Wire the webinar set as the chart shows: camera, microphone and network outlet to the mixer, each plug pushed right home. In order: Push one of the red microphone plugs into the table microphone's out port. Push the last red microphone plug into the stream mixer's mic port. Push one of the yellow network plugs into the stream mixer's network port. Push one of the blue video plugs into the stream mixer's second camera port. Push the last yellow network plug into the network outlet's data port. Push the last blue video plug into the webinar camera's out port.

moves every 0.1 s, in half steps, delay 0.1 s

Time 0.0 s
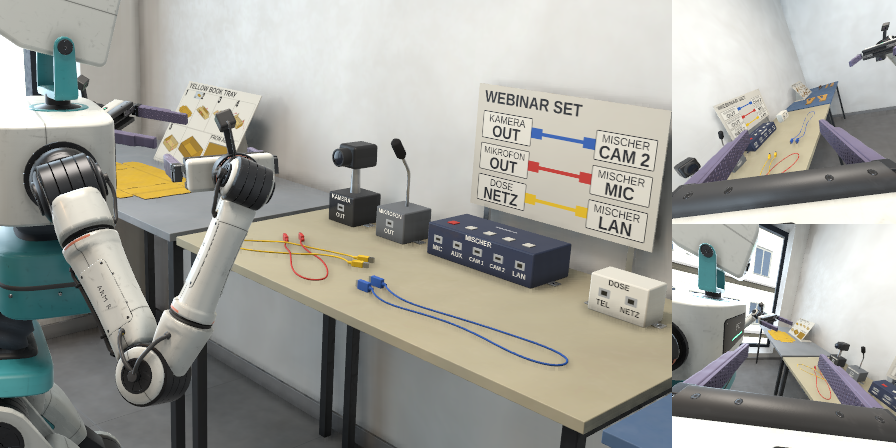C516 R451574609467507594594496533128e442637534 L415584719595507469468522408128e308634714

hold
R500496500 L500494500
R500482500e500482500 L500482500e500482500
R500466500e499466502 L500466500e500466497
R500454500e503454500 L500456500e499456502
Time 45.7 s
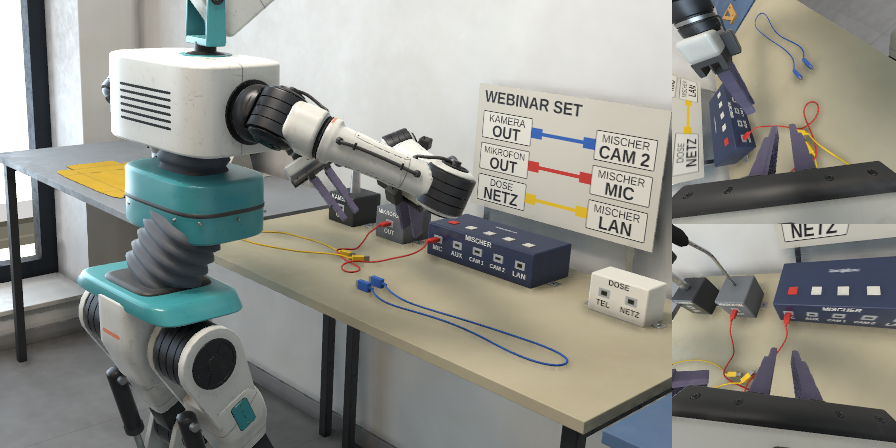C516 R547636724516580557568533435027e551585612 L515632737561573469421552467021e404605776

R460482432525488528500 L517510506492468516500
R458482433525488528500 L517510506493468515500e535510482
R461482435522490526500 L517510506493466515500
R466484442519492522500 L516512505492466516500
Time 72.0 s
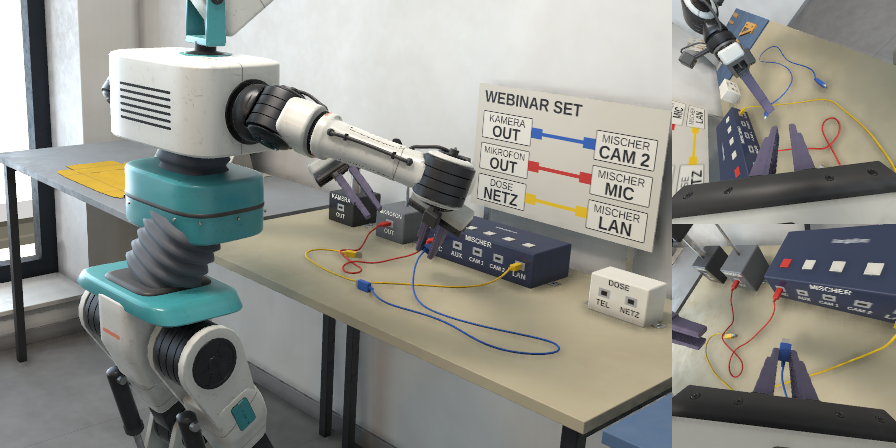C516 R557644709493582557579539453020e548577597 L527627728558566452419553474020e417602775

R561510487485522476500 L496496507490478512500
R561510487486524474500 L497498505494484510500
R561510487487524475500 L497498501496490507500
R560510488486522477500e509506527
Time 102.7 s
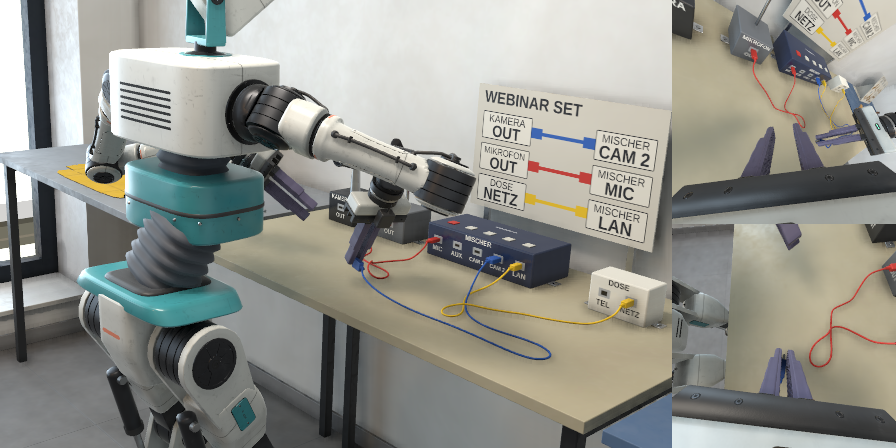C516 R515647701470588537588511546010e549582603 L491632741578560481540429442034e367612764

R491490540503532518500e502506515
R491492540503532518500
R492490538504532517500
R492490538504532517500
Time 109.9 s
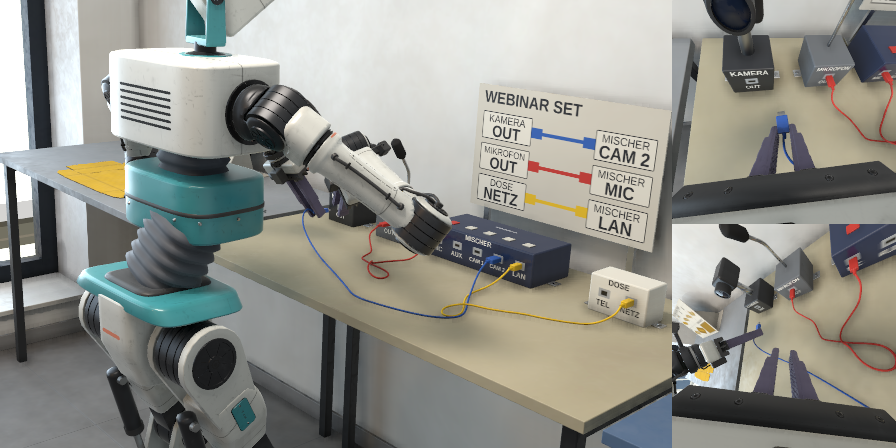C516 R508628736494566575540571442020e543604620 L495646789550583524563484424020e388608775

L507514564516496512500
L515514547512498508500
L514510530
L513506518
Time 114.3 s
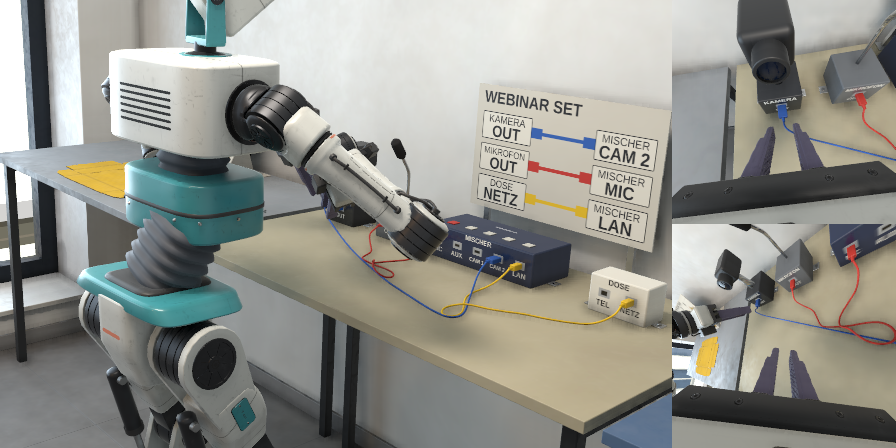C516 R500628730494565575540571442020e541606617 L494636803541584536566500425034e396602779

L459464464
L475476477
L488490490
hold
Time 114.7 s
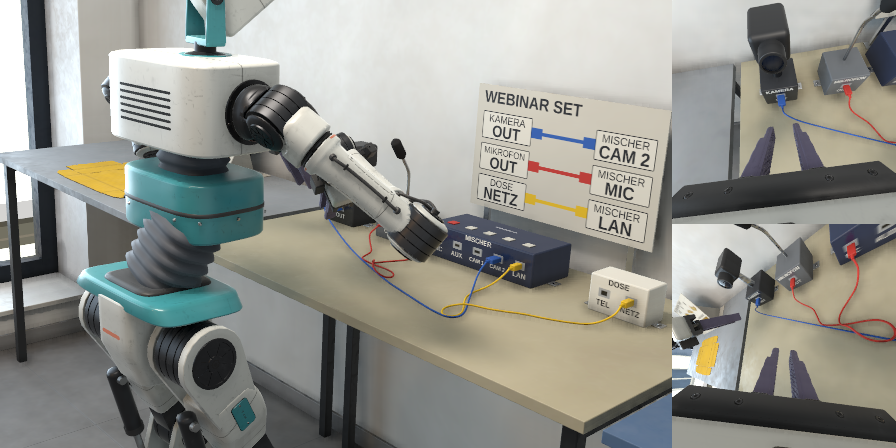C516 R500628730494566575540571442020e540606617 L487628796540584536566500425034e390600781

L500500500
hold
hold
hold
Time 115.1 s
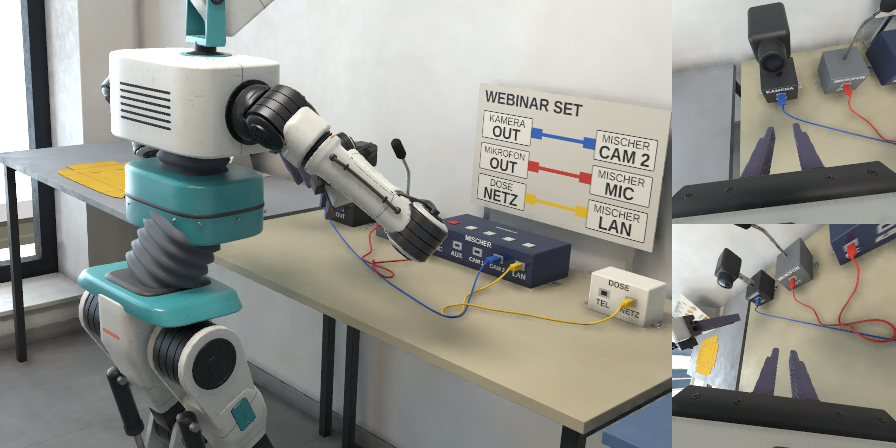C516 R500628730493566575540571442020e540606617 L486628796540584535566500425034e390600781

hold
hold
hold
hold
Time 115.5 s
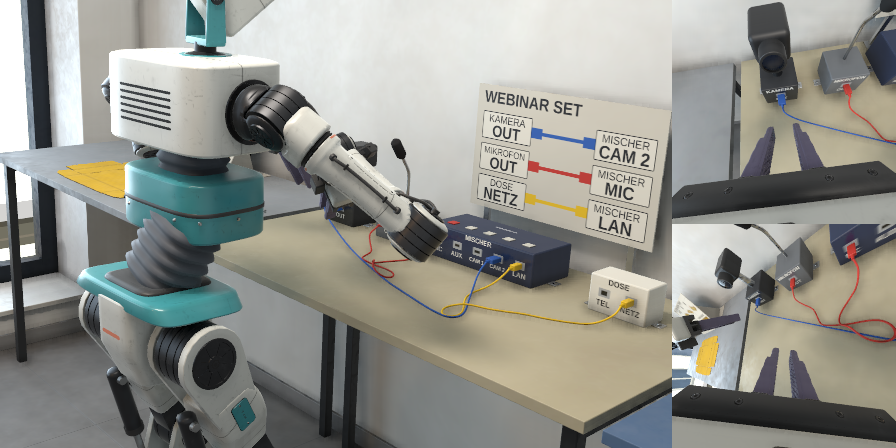C516 R500628730493566575540571442020e540606617 L486628796540585535566500425034e390600781

done
